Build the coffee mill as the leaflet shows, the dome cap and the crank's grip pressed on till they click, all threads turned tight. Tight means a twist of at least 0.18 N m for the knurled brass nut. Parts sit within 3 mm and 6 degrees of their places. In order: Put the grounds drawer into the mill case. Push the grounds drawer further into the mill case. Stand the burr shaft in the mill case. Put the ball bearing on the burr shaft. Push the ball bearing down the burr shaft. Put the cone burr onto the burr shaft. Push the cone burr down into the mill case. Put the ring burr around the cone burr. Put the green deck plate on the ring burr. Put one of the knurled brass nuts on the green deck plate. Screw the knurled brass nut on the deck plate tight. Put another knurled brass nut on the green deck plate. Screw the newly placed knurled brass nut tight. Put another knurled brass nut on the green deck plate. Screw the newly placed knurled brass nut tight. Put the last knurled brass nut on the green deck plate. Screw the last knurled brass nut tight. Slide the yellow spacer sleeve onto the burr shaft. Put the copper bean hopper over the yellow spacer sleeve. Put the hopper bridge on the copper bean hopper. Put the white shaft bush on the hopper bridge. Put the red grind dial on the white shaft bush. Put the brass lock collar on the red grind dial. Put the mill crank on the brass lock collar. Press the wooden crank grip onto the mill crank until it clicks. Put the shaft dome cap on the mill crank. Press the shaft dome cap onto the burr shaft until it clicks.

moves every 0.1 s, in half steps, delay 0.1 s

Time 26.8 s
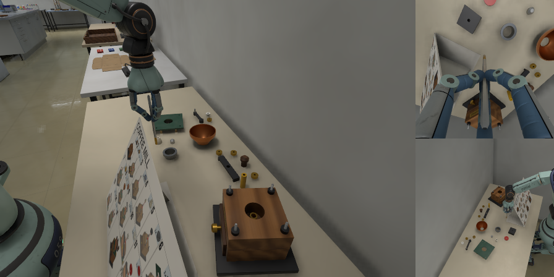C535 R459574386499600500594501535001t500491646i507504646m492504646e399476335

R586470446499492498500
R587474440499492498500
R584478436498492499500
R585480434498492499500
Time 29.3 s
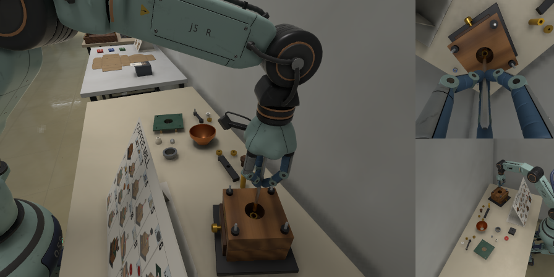C535 R527582328499600500585501552001t500491646i507504646m492504646e442501328

R500518500
R500514500
R500512500
R500512500
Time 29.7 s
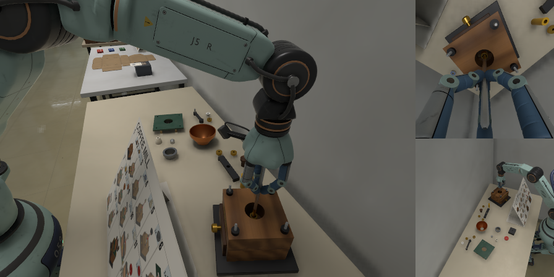C535 R527587328499600501585500552001t500491646i507504646m492504646e443501328

R500512500
hold
hold
hold
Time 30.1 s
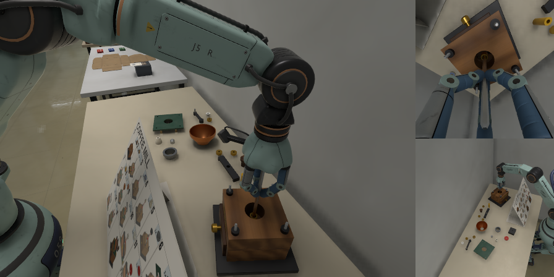C535 R527589328499600501585500552001t500491646i507504646m492504646e444502328

R500506500501500502500
R502514499
R502514499
R500510500t500511494i486491490m515492490
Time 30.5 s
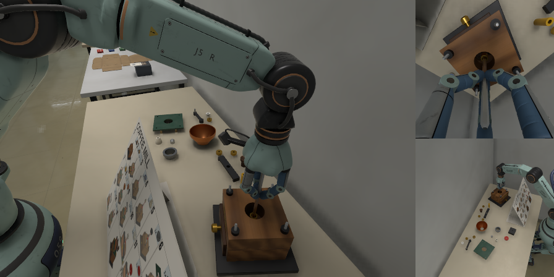C535 R527591328498600501585501552001t500491646i507504646m492504646e444503328

Rt500504498i495497497m505497497
R500506500t500499500i501501500m499500500
Rt500497500i502501500m497501500
Rt500495500i504502500m496502500
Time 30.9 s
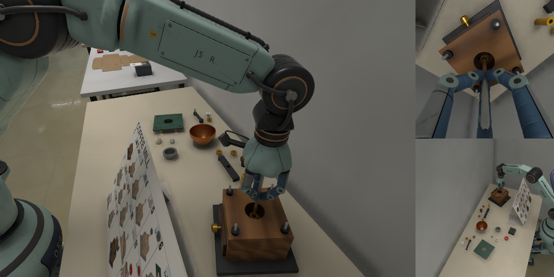C535 R527592328499600501585501552004t500490646i509505647m491505647e445503328

Rt500489500i510506500m490506500
Rt500491500m492505500
Ri506504500
Ri502501500m498501500
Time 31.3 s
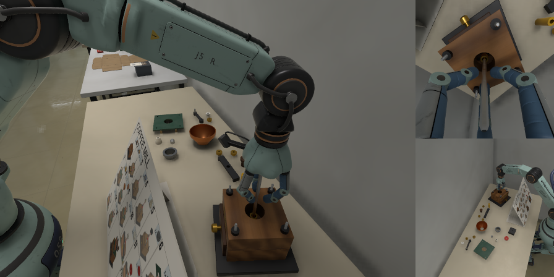C535 R527592328498600501585501552024t500480646i517510646m483510646e445503328

hold
hold
Rt500499501i501501501m499501501
Rt500488505i510506504m490506504
Rt500468507i528517506m472517506
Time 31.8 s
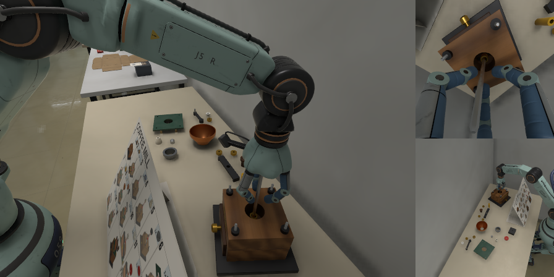C535 R527592328498600501585501552028t500478647i519511647m481511647e445503328

Rt500452502i543525502m457525502
Rt500456496i542524496m458524496
Rt500470494
hold
